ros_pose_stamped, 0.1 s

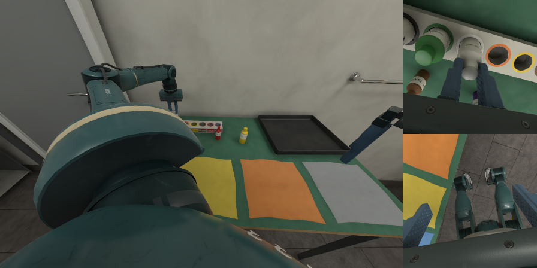R 352 15 349, 0 0 -100, 0 -100 0, 110. L 258 712 120, -1 0 -100, 87 -49 0, 20. Base. Head 60 41. Camera 71 73 520, 37 65 -66, 87 -50 0
right_pose: {position: {x: 0.3522, y: 0.0152, z: 0.3492}, orientation: {x: -1.000, y: 0.000, z: 0.000, w: 0.000}}
right_gripper: {position: 0.1100}
left_pose: {position: {x: 0.2585, y: 0.7115, z: 0.1199}, orientation: {x: -0.864, y: -0.503, z: 0.003, w: 0.001}}
left_gripper: {position: 0.0200}
base: {forward: 0.0000, left: 0.0000, turn_left: 0.000}
head: {pan: 1.052, tilt: 0.720}

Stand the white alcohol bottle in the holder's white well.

right_pose: {position: {x: 0.3524, y: 0.0152, z: 0.3492}, orientation: {x: -1.000, y: 0.000, z: 0.000, w: 0.000}}
left_pose: {position: {x: 0.2585, y: 0.7115, z: 0.1109}, orientation: {x: -0.864, y: -0.503, z: 0.003, w: 0.001}}
left_gripper: {position: 0.0000}
base: {forward: 0.0001, left: -0.0001, turn_left: 0.000}
head: {pan: 1.050, tilt: 0.720}
